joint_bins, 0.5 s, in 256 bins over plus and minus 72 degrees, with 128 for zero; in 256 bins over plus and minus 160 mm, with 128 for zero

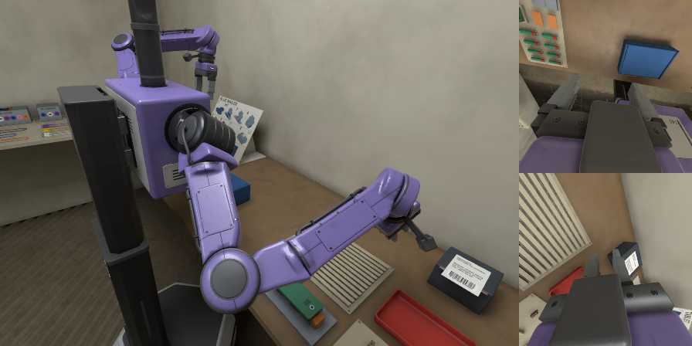R joints 146 132 53 115 -85 -88 -63, 420 -561 163, 62 1 -78, 77 -21 61, 26. L joints 170 62 40 124 -1 -126 93, 329 264 362, -14 0 -99, 0 -100 0, 91. Torso joints 756. Base. Camera -169 -711 563, 57 68 -46, 78 -63 5

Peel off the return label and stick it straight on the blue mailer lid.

135 116 130 87 141 139 77 72 128 128 128 128 128 128 128 248 128 128 128 128
